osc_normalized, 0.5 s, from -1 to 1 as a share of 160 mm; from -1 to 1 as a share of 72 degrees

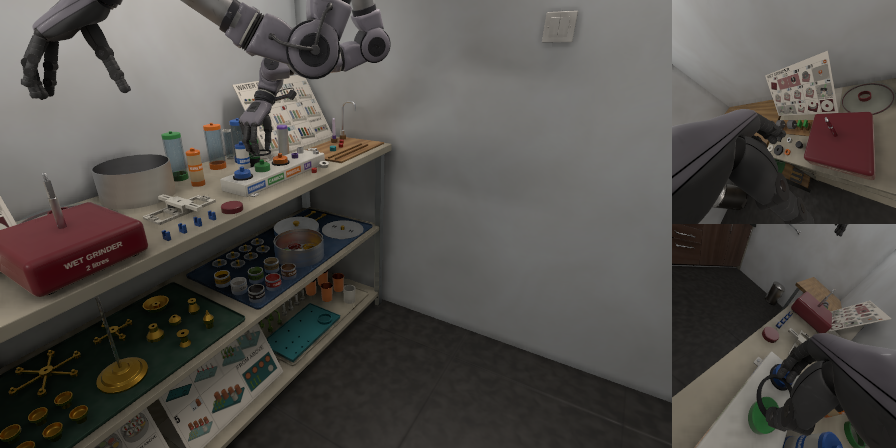R 292 -226 936, 0 0 -100, 64 77 0, 42, tips 15 17 124, 23 72 125, 5 75 126, -12 43 56, -28 40 51. L 553 285 1184, 0 0 -100, -100 0 0, 96, tips 15 12 123, 26 -105 124, 5 -106 125, -16 -106 122, -40 -102 103. Base. Camera 276 1037 1252, -15 -89 -42, -98 18 -3

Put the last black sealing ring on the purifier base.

[-0.001, -0.054, -0.079, 0.000, 0.000, -0.031, 0.44, 0.000, 0.000, 0.000, 0.000, 0.000, 0.000, 0.000, 0.000, 0.000, 0.000, 0.000, 0.000, 0.000, 0.000, 0.000, 0.000, 0.000, 0.000, 0.000, 0.000, 0.000, -1.00, 0.000, 0.000, 0.000, 0.000, 0.000, 0.000, 0.000, 0.000, 0.000, 0.000, 0.000, 0.000, 0.000, 0.000, 0.000, 0.000, 0.000, 0.000]
